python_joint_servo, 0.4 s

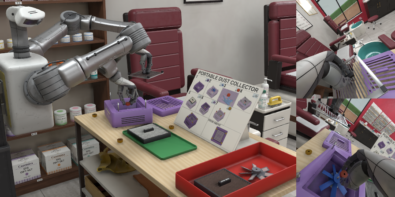R joints 110 24 -99 95 -107 75 -68, 571 74 95, 0 0 -100, 97 -24 0, 20, tips 16 32 134, 26 68 135, 7 69 135, -12 46 60. L joints 108 52 -106 71 -94 60 -116, 780 220 204, 0 0 -100, -94 -34 0, 7, tips 16 -37 134, 26 -60 135, 6 -60 134, -11 -47 60. Torso joints 645. Base. Camera -277 -1427 669, 52 80 -31, 84 -55 -1
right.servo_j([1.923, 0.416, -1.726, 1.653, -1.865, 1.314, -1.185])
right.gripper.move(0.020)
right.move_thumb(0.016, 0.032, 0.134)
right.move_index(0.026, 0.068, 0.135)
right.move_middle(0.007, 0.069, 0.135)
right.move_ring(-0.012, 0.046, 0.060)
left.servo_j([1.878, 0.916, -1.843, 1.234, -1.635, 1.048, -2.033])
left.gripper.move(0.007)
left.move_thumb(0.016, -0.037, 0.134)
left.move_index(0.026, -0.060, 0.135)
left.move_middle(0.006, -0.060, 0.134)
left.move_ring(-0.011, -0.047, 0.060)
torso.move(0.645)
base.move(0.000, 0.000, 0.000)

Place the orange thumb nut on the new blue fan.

right.servo_j([1.915, 0.408, -1.729, 1.650, -1.873, 1.312, -1.178])
right.gripper.move(0.005)
right.move_thumb(0.016, 0.046, 0.131)
right.move_index(0.025, 0.062, 0.133)
right.move_middle(0.006, 0.062, 0.132)
left.gripper.move(0.000)
left.move_thumb(0.014, -0.058, 0.127)
left.move_index(0.024, -0.050, 0.131)
left.move_middle(0.006, -0.049, 0.128)
left.move_ring(-0.011, -0.046, 0.060)
